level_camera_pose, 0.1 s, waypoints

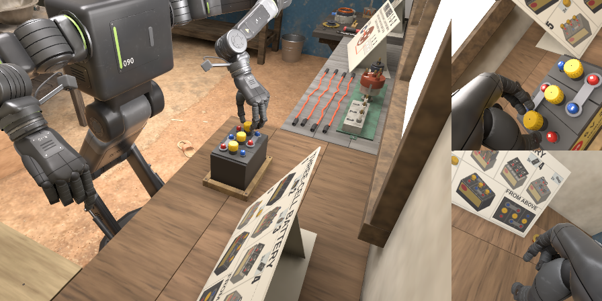R -259 433 423, 0 100 0, 81 0 -59, 20, tips 15 22 124, 15 72 126, 6 44 74, -10 41 66, -21 39 59. L 75 514 812, 0 100 0, -65 0 76, 31, tips 15 -23 124, 23 -70 125, 6 -70 125, -10 -40 66, -21 -39 59. Base. Camera 671, 1 61 80, 100 -2 0
R435608356500600500581500441020t500500500i500500500m500500500r500500500l500500500 L519629453500600500435500576031t500500500i500500500m500500500r500500500l500500500 B500500500

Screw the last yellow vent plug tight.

R435608355500600500582500442020i500499500r500500499 L519629453500600500415500553031i501500500m500501500l501500499
